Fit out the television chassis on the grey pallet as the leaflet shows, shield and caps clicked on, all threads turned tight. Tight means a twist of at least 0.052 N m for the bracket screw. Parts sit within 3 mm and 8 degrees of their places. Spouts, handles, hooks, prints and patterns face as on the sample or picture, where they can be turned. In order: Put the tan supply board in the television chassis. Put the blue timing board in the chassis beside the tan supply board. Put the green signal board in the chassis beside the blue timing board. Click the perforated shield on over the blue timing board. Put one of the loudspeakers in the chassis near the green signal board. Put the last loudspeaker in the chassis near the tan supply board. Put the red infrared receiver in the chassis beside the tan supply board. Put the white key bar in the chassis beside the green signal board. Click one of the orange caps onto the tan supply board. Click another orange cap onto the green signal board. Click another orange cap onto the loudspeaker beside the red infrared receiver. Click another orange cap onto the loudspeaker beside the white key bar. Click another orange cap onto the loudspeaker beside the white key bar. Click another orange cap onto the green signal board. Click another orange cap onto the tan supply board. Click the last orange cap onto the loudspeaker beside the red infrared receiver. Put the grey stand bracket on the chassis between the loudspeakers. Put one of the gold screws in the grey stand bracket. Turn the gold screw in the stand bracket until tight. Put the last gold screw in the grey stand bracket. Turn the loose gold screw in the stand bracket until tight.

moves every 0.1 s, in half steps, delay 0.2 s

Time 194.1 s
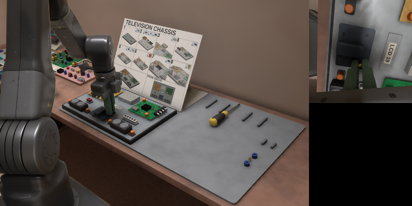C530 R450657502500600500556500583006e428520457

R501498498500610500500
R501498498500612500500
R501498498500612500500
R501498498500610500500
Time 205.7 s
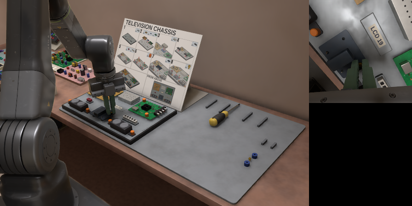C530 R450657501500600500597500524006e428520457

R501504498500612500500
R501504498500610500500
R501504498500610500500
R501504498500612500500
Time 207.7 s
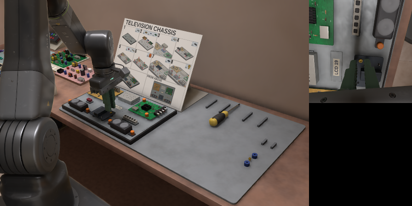C530 R450653502500600500446500416012e428518454

R501498498500394500500
R501500498500394500500
R501500498500394500500
R501498498500394500500
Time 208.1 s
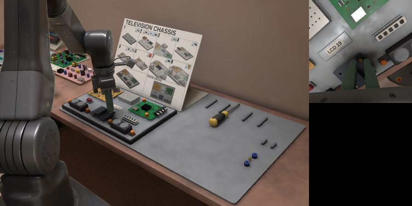C530 R450653502500600500533500406012e428518454

R499498497500394500500
R499498497500394500500
R501500498500394500500
R501500498500394500500
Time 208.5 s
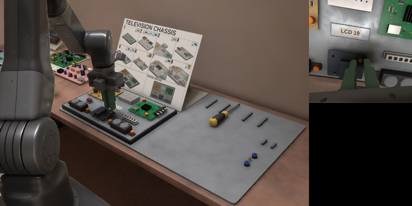C530 R450653501500600500591500459012e428518454

R501498498500394500500
R501500498500402500500
R501508498500440500500
R501518498500478500500
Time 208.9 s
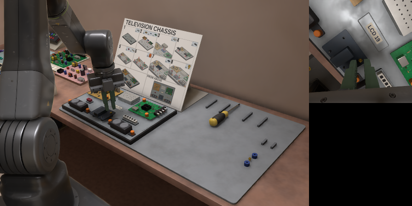C530 R450653501500600500592500538012e428518454

R501518498
R500514500
hold
R499500497
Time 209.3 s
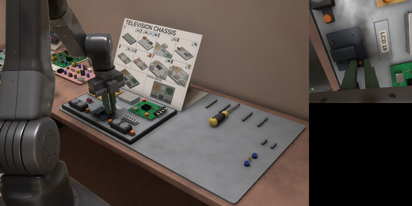C530 R450656501500600500578500562012e428520456

hold
hold
R501500498
R501500498500500500488
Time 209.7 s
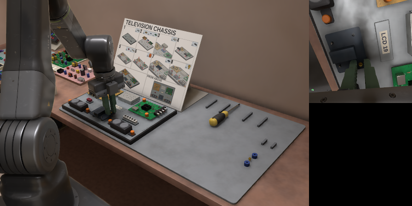C530 R450657501500600500578500562012e428520457

hold
hold
hold
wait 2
R501500498500508500500
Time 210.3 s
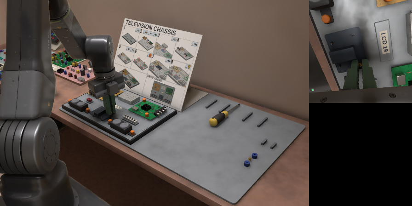C530 R450657501500600500578500562006e428520457

R501502498500546500500
R501504498502586501500
R501504498502604501500
R501504498500608500500
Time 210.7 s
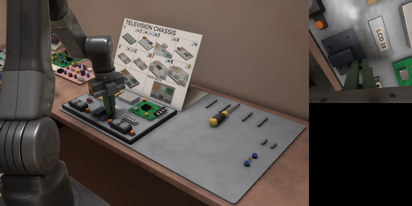C530 R450657501500600499587500550006e428520457

R501504498500608500500
R501504498500608500500
R501504498500608500500
R501504498500608500500
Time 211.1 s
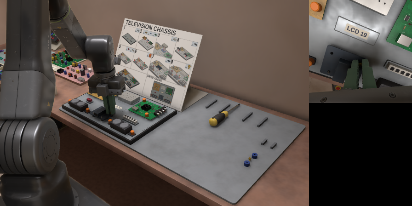C530 R450657501500600500596500472006e428520457

R501504498500608500500
R501504498500600500500
R501504498500562500500
R501504498500522500500
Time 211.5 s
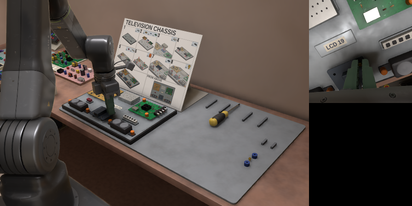C530 R450657502500600500537500407006e428520457

hold
hold
R501504498500544500500
R501504498500586500500
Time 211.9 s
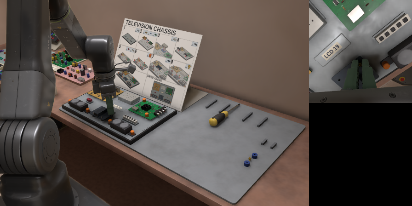C530 R450657502500600500520500402006e428520457

R501504498500600500500
R501504498500602500500
R501504498500602500500
R501504498500596500500
